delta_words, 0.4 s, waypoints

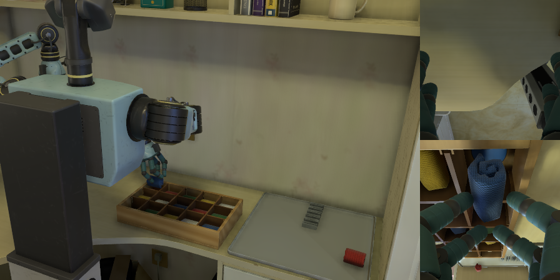R -173 705 1399, 39 91 -17, 40 0 92, 31, tips 19 -23 130, 19 24 131, -19 11 127, -19 -10 127. L -530 414 1408, 0 100 0, 92 0 -40, 112, tips 19 66 131, 19 -66 131, -19 -66 131, -19 66 131. Base. Camera 808, 1 37 93, 100 -3 0

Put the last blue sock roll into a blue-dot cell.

R down 20 tipaway 0 close 1t500499500i500501500m500501500r500499500 L right 0 B500500500
